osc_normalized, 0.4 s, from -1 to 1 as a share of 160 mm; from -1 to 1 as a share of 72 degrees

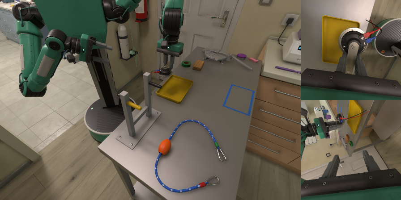R 416 164 202, -1 91 -41, -1 -41 -91, 60. L 489 445 143, 0 -1 -100, -69 -73 1, 19. Camera 1074 245 505, -71 13 -70, 20 98 -2

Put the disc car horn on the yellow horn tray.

[0.003, 0.003, -0.001, 0.000, 0.000, 0.000, -0.09, 0.034, 0.255, -0.389, 0.000, 0.000, 0.000, 1.00]
